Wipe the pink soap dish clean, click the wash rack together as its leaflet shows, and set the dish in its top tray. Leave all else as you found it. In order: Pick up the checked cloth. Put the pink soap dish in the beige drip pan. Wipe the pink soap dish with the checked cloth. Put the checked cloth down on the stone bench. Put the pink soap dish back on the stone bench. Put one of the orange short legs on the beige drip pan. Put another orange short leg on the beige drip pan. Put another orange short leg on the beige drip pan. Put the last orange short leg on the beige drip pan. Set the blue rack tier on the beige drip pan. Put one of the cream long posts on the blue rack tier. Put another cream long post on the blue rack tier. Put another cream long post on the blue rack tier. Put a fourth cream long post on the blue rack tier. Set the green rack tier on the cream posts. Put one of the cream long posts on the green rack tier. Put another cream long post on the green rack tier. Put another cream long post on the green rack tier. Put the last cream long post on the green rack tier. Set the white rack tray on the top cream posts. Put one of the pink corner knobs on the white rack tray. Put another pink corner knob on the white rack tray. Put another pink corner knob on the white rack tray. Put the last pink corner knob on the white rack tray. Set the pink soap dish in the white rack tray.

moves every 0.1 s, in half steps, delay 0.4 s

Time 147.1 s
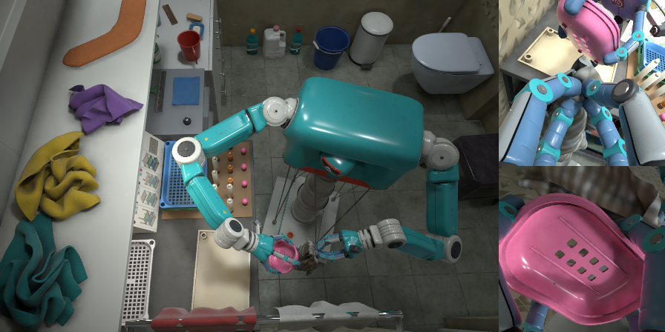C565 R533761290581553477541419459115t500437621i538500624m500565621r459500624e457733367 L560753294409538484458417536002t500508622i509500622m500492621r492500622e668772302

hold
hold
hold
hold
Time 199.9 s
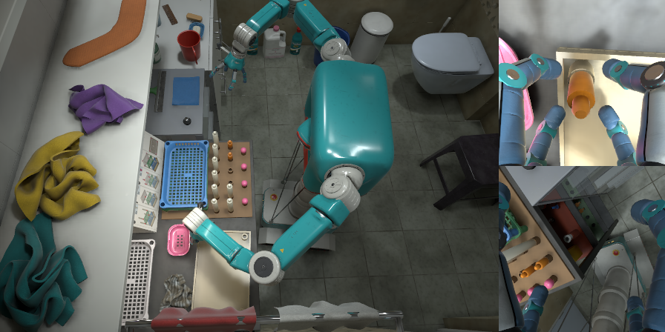C565 R484774479467593481593536513126t500425622i558500623m500577621r442500623e550728541 L461818320500600501568500574050t500532623i531500623m500469623r468500623e519747280

L509402519500498500500
L515424548499496502500
L523454575499494504500
L528476593498492506500
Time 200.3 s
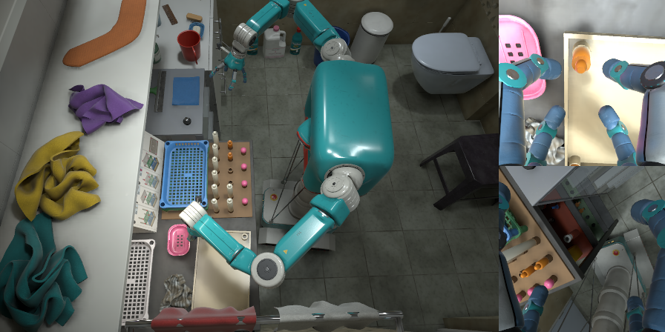C565 R484774479467593481593536513126t500425622i558500623m500577621r442500623e550728541 L461799320500600501568500574050t500532623i531500623m500469623r468500623e519739278

L530492597498492506500
L530498600500492507500
L529498601500492507500
L529498598498490506500
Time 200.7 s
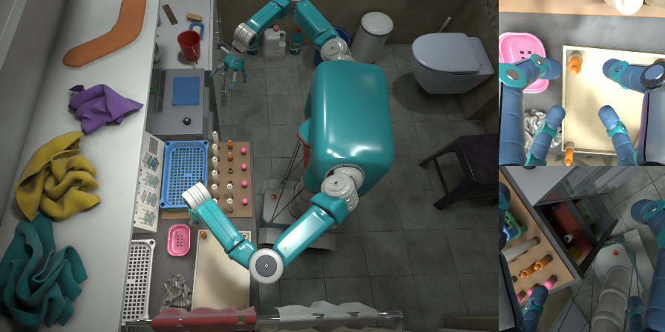C565 R484774479467593481593536513126t500425622i558500623m500577621r442500623e550728541 L465785333497600500565502576050t500532623i531500623m500469623r468500623e517732279

L530498600498490506500
L530498600500492507500
L530498600500492507500
L529496598500492507500
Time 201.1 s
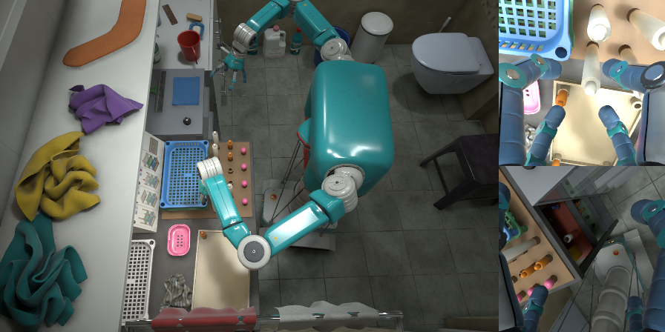C565 R484774479467593482593536513126t500425622i558500623m500577621r442500623e550728541 L470785355492600499560506580050t500532623i531500623m500469623r468500623e509735289

L530496600500492507500
L530498600500492507500
L531502598498492506500
L528516593498492506500
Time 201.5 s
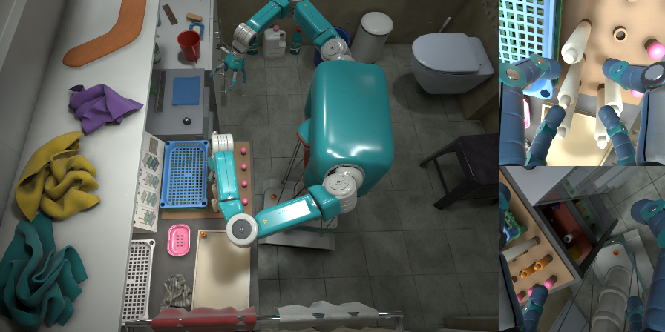C565 R484774479467593482593536513126t500425622i558500623m500577621r442500623e550728541 L477785377487599497554509584050t500532623i531500623m500469623r468500623e501737306

L523536582500492507500
L516564553
L510586524
L503582507
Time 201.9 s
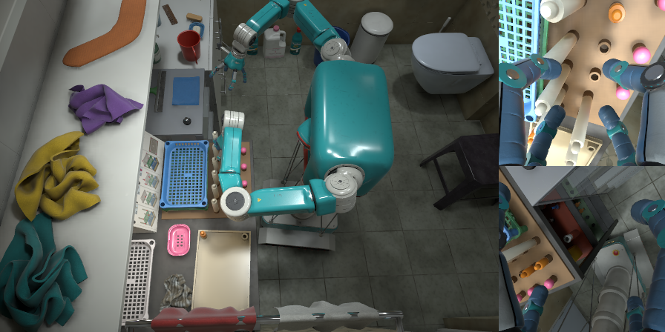C565 R484774479467593482593536513126t500425622i558500623m500577621r442500623e550728541 L483786398483598495548513587050t500532623i531500623m500469623r468500623e496737326

L502560501
L503532500
hold
hold
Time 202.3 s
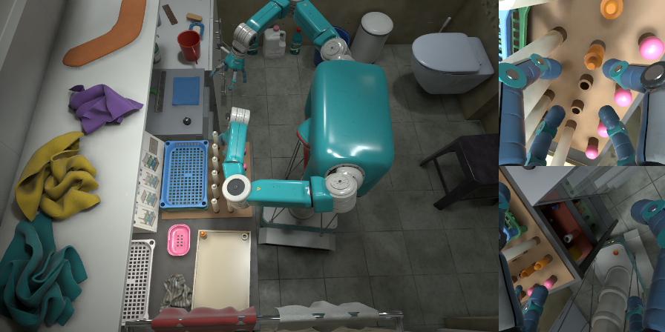C565 R484774479467593482593536513126t500425622i558500623m500577621r442500623e550728541 L485802408480598494545514588050t500532623i531500623m500469623r468500623e497744339

hold
hold
hold
hold
hold
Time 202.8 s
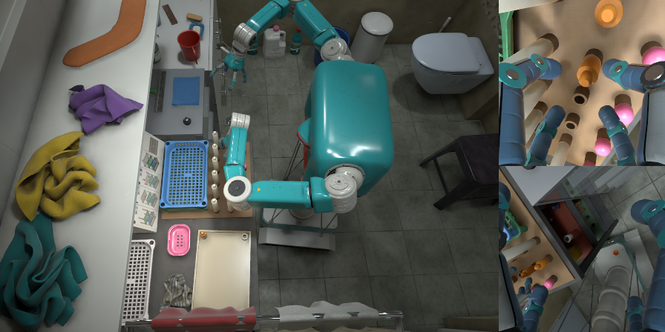C565 R484774479467593481593536513126t500425622i558500623m500577621r442500623e550728541 L485808408480598494545514588050t500532623i531500623m500469623r468500623e498748339

hold
L502514497500498500500t500492500i492500500m500508500r508500500
L501532496t500488500i488500500m500511500r511500500
L501544498t500488500i488500500m500511500r512500500
L500544500t500488500i488500500m500512500r512500500
L503530500t500498499i497500499m500503499r503500499
L501512498t500494498i491500497m500508497r508500497
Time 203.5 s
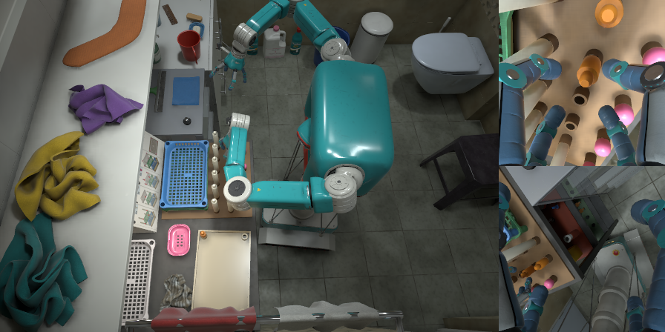C565 R484774479467593481592536513126t500425622i558500623m500577621r442500623e550728541 L485809408480598494545514588047t500530623i530500623m500470623r470500623e499749339

Lt500499500i499500500m500505500r505500500
Lt500496499i495500499m500504499r504500499
Lt500493497i491500496m500508497r508500497
L501500498t500490495i485500493m500512493r512500494
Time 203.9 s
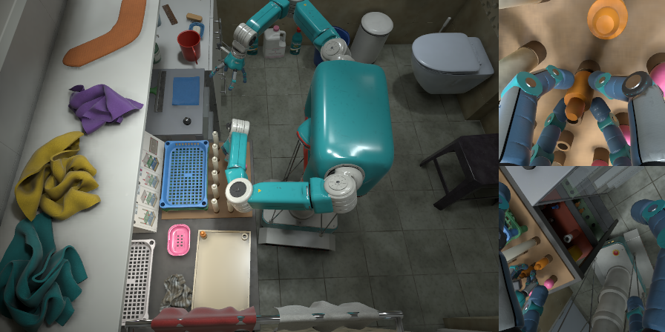C565 R484774479467593481593536513126t500425622i558500623m500577621r442500623e550728541 L485818408480598494545514588021t500517623i518500623m500482623r482500623e500753340

Lt500491496i488500494m500510495r510500495
Lt500492496
Lt500491496i487500494m500511495r511500495
Lt500490495i486500493m500513494r512500494
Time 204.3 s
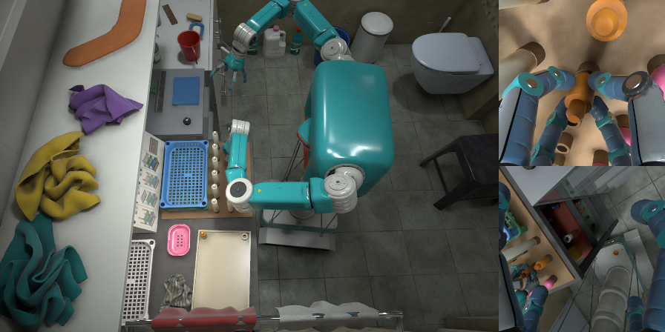C565 R484774479467593481592536513126t500425622i558500623m500577621r442500623e550728541 L485818408480598494545514588019t500516623i516500623m500484623r485500622e500754340

L501494498t500489495i485500492m500513493r513500493
L501470498
L505444493t500491496i488500494m500511494r511500494e494480488
L520434468500492500500t500492496i489500495m500509495r509500495
L537436443500484500500t500493497i490501496m501509496r508501496
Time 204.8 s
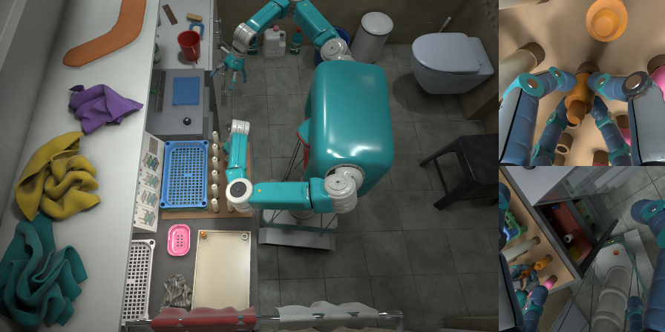C565 R484774479467593481592536513126t500425622i558500623m500577621r442500623e550728541 L485819408480598494545514588017t500516623i516500622m500485622r485500622e500754340

L543444428500480500500t500492496i489501495r509501495
L547448423501480498500t500491496i488501494m501511495r511501495
L550450422500478497500t500490495i486501493m501513494r513501494e498462433
L550450422498478499500t500489494i485501492m501514493r513501493e499450436
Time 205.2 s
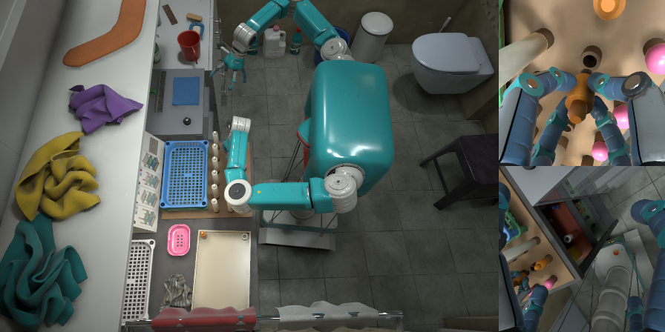C565 R484774479467593481592536513126t500425622i558500623m500577621r442500623e550728541 L487809405481598494543514589017t500516623i516500622m500485622r485500622e499750336

L550452422500478500500i485501492r513501493e503440436
L549454420501478498500m501513493r513501493e511448432
L541464414500476497500
L532480410500476497500
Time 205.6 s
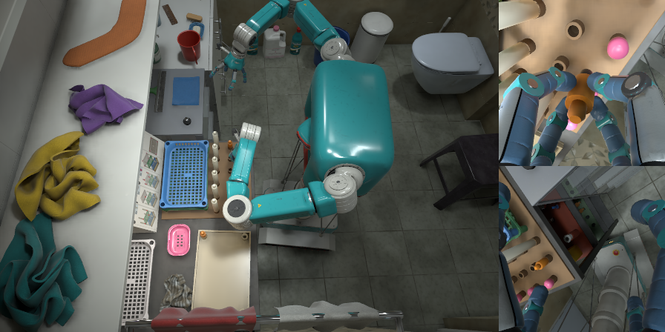C565 R484774479467593481593535513126t500425622i558500623m500577621r442500623e550728541 L497798388482598492528513595017t500516623i516500622m500485622r485500622e498744321

L516506408500476497500
L500530410500478497500t500491495i488501494m501511494r511501494
L490544410501478498500t500493496i490501495m501509495r509501495
L486548412500480500500t500493497i490501496m501509496r508501496
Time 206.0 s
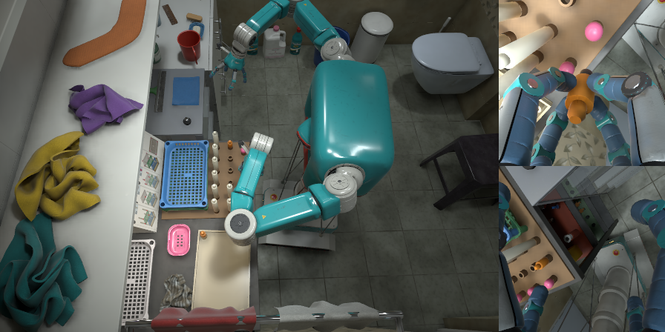C565 R484774479467593481593536513126t500425622i558500623m500577621r442500623e550728541 L507789370484598489512513599017t500515622i515500622m500485622r485500622e501734305

L486550412500480500500i490501496m501509496r509501496
L487550415501478498500i490501496m501509496r509501496
L487550415501478498500
L485548416500480500500
